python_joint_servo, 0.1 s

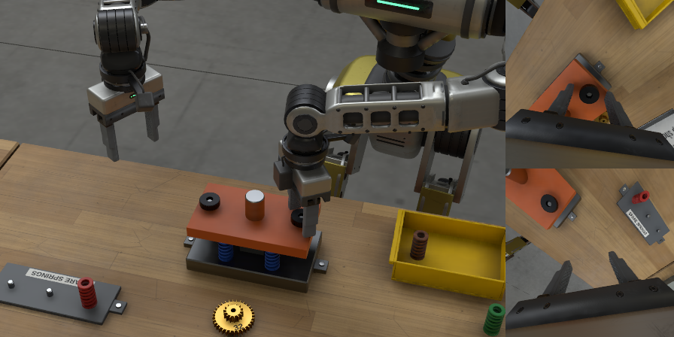R joints 91 56 -78 88 -90 103 147, 480 -327 200, 0 0 -100, 91 -42 0, 68. L joints 94 5 -99 79 -84 83 -156, 448 -41 115, 0 0 -100, 76 65 0, 58. Torso joints 385. Base. Camera 1308 252 972, -70 -31 -64, -40 92 -1
right.servo_j([1.583, 0.981, -1.358, 1.538, -1.572, 1.797, 2.560])
right.gripper.move(0.068)
left.servo_j([1.646, 0.081, -1.722, 1.371, -1.463, 1.446, -2.723])
left.gripper.move(0.058)
torso.move(0.385)
base.move(0.000, 0.000, 0.000)

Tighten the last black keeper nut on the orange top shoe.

left.servo_j([1.682, 0.095, -1.695, 1.388, -1.436, 1.482, -2.721])
left.gripper.move(0.061)
